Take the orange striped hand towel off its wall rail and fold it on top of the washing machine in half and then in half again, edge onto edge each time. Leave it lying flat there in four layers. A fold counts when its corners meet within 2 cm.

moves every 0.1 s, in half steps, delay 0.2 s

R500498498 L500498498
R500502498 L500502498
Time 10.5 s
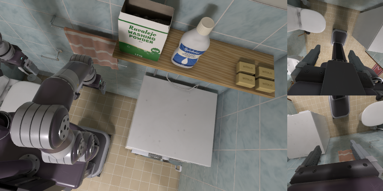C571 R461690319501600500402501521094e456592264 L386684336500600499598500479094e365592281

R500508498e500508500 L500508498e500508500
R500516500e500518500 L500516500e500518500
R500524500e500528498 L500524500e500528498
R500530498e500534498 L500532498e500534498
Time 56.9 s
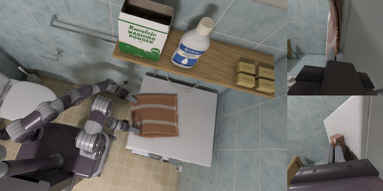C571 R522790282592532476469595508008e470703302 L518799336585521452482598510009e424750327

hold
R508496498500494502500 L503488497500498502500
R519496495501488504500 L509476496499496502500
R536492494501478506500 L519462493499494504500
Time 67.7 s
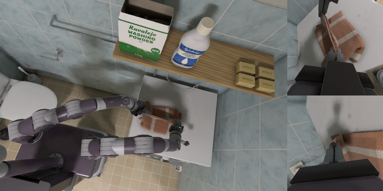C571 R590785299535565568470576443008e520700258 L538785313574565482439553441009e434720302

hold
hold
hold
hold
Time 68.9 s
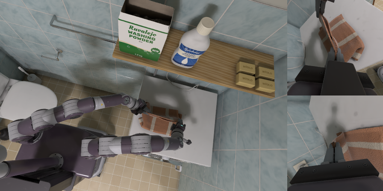C571 R590772300534568565468574440008e514692259 L538772313572567483435555447009e433714301

R497406497495500503500 L491408490512510506500
R495408487 L490410482507508504500
R491408478498498500500 L485412473505508503500
R486408468 L484416465502508501500
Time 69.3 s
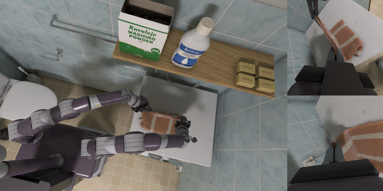C571 R590753300533571562467570437008e507684259 L537752311568572484430557456009e431708299

R485410462 L482416459502508500500
R484414459 L480418458500508498500
R484416459502500500500 L480424457500506500500
R487426460 L482434459500506500500
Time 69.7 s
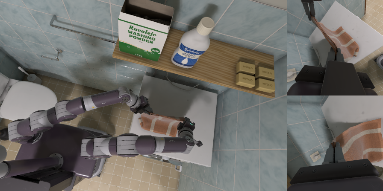C571 R586731291533571562467570437008e500678256 L533733302567572481428557461009e429702295

R487442460 L484450459500506500500
R489460462 L484468459
R489474462502498500500 L485482460500504500500
R489484462 L487492460
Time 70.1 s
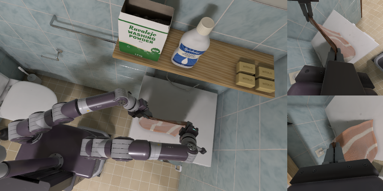C571 R584721283533571562467571437008e496675253 L531723294566572479427557463009e427698291

R491488461501500498500 L487498460500504500500
R491490463 L487498462
R490492465 L487498462500504500500
R490492467502500500500 L486498466
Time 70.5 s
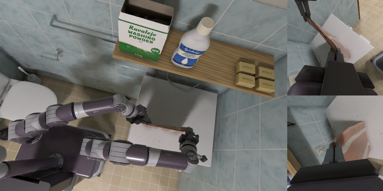C571 R582718276533570563468571438008e495675250 L529723286566572478426557465009e423692287

R492494473 L489500472
R495496481 L492500481
R497496488 L493498489
L495498495
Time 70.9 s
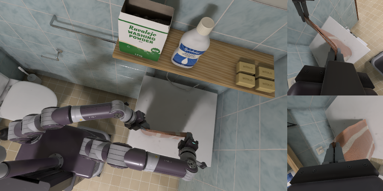C571 R581717270533570564468572438008e494674247 L528723280566572477425557465009e421689284

hold
hold
hold
hold
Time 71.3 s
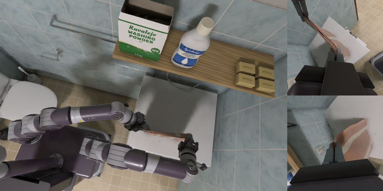C571 R581717269533570564468572438008e494674247 L528723279565572477425557465009e421689284

hold
hold
hold
hold
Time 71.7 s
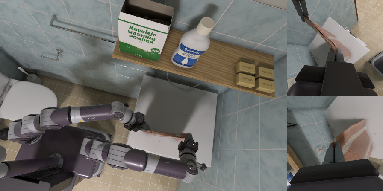C571 R581717269533570564468572438008e494674247 L528723279565572477425557465009e421689284

hold
hold
hold
hold
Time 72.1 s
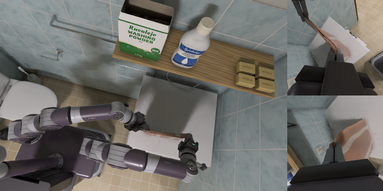C571 R581717269533570564468572438008e494674247 L528723279565572477425557465009e421689284

hold
hold
hold
hold
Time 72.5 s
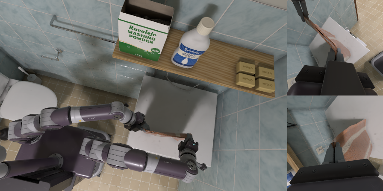C571 R581717269533570564468572438008e494674247 L528723279565572477425557465009e421689284

hold
hold
hold
hold
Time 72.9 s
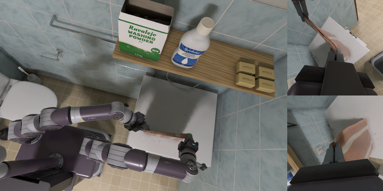C571 R581717269533570564468572438008e494674247 L528723279565572477425557465009e421689284

hold
hold
hold
hold
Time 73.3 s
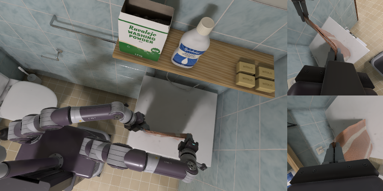C571 R581717269533570564468572438008e494674247 L528723279565572477425557465009e421689284

hold
hold
hold
hold
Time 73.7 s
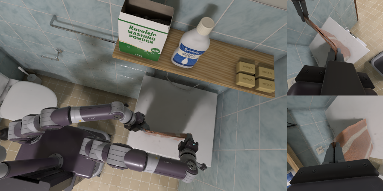C571 R581717269533570564468572438008e494674247 L528723279565572477425557465009e421689284

hold
hold
hold
R499502502 L495500503
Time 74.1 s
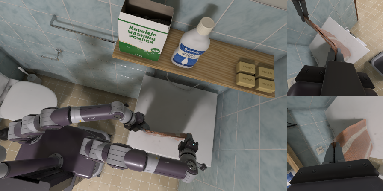C571 R581717269533570564468572438008e494674247 L528723279565572477425557465009e421689284

R497504507 L495504505498500500500
R495506514 L493512512496498501500
R495510522 L492518518496496501500
R497512530 L496520528496496501500
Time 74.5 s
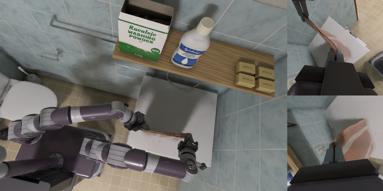C571 R580719271533570564467572439008e494674248 L527725281565572477426556463009e421689284

R500512537 L500520535496496501500
R508512543498500500500 L506516544498494499500
R512512551 L509510549499494496500
R512510553 L512506553499494496500
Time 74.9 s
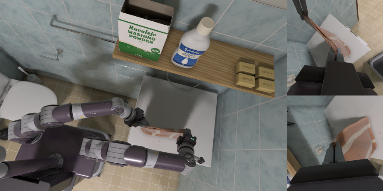C571 R581721278533570563467571438008e494674250 L528729288566571477427555460009e421690288

R515508554 L513506556500494498500
R515508554498500500500 L513506556499492496500
R513512555 L514506558499490494500
R513514556 L514508558499490494500
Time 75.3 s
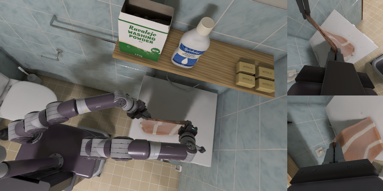C571 R585724290532571563467571437008e497676255 L531731299569570480430556456009e425695293

R511516557500502500500 L512508561499490494500
R510516553498500500500 L511508555501490494500
R509514545 L507506548501490494500
R505508530 L503504532499492496500
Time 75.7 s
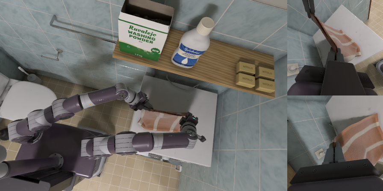C571 R588728303532572562467570436008e501679260 L535733312573567484436558450009e427702299

R500502516 L500502518500496498500
R497500507 L499498506
hold
hold
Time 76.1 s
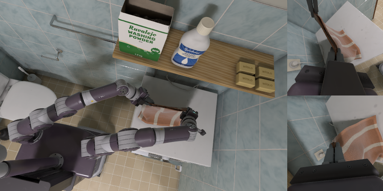C571 R589730308532572562467569436008e502680262 L536734317574566487438559448009e429705301

hold
hold
R497496497
L493498497
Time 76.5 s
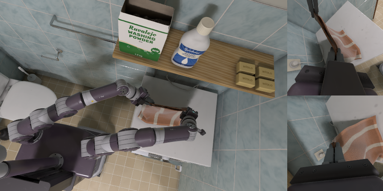C571 R589730308532572562467570436008e502680262 L536734317574566487438559448009e429705301

R497496497
hold
hold
hold
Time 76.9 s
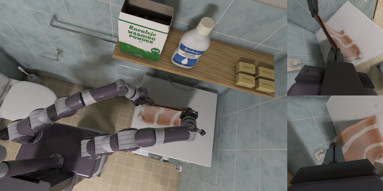C571 R589730307532572562467570436008e502680262 L536734317574566487438559448009e428704301

hold
hold
hold
R499502502 L497500505500496498500
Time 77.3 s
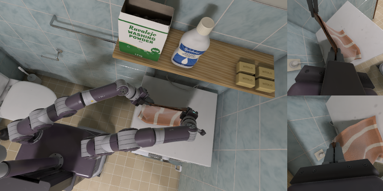C571 R589730307532572562467570436008e502680262 L536734317574566487438559448009e428704301

R497508507 L499504513499494496500
R500520516 L501512522501490494500
R502528524 L504520534500486492500
R503540532498502500500 L506530544500484492500
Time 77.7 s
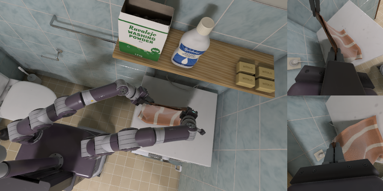C571 R589733310532572562467570436008e503680263 L537736321577563491443561445009e428703301

R504548536 L507538548501482494500
R505554538 L507546546499484496500
R506556536498500500500 L506550542500488498500
R506562536 L506556536500490502500
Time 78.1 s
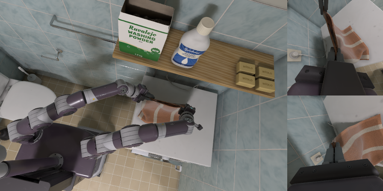C571 R591743317532573561466569436008e507684267 L539744330579561499451562439009e428706304

R505568532498500500500 L505562530499494506500
R505572521 L502566518500496508500
R504572509502500500500 L499568506497498507500
R501570494505500497500 L499568488495500505500
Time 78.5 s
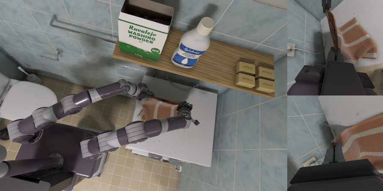C571 R593758324531574560466567435008e512691272 L540758337577564502452560436009e432717307

R497566478507502496500 L496566476495500505500
R495564462509502496500 L493566463495502503500
R495562452511500493500 L491564455492502500500
R494554456509500494500 L492556457492502500500
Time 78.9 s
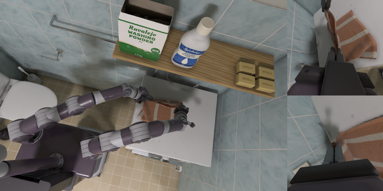C571 R593775319533569564467572439008e516697270 L540775331574567499449555434009e434722306

R494546464507500494500 L494546464492502500500
R496532474505500497500 L494534475
R496518482503500497500 L494520483496500501500
R496506491 L494508491
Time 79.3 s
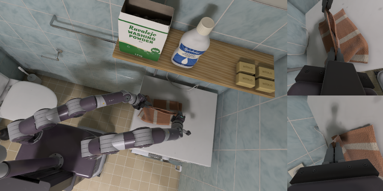C571 R593784313535565567470576442008e519702266 L540784325574567495449552432009e435724304

hold
hold
L498496499
hold
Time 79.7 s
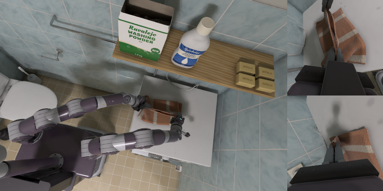C571 R592785312535565568470576443008e520702265 L539785324574567495448551432009e435724304

hold
hold
R498488500 L496488501501500498500
R499476502 L497476503
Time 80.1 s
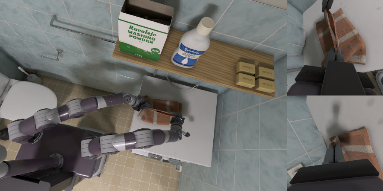C571 R592785312535565568470576443008e520702265 L540785324574567495448552432009e435724304

R497458505498500500500 L497456507503502497500
R498442509497500503500 L498438511507504494500
R498428511497500503500 L497424515508504492500
R498418511496500501500 L498414517510504491500
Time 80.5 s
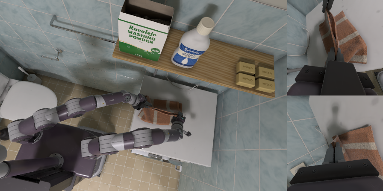C571 R593776314535566566469575441008e517698266 L540775327576565496449556435009e434720304

R496414511496500501500 L497410515510504491500
R497416513495500503500 L499410515510502491500
R499418513495500503500 L499412515508500490500
R500422510497498503500 L499414513508500490500
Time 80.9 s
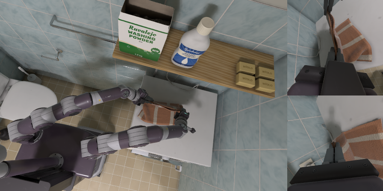C571 R592760316534569564468573439008e511690267 L540758330579561498451563440009e431712304

R500424508497498503500 L498418511506498490500
R499430506 L500424510506498488500
R498444509498500500500 L501438512504498489500
R499458513498500500500 L502450516502498491500
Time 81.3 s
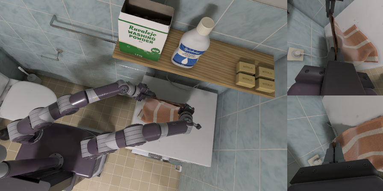C571 R593743318532571562467570437008e508686267 L541740333584554502457570442009e429707304

R501476512 L501468520501498496500
R500488510 L501480520
R498494509 L501492514
R497494505 L498494509
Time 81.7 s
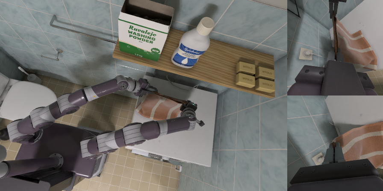C571 R593739321532572562466569436008e508686269 L542734337585552503459571442009e430711307

R498496500
L496496499
hold
hold
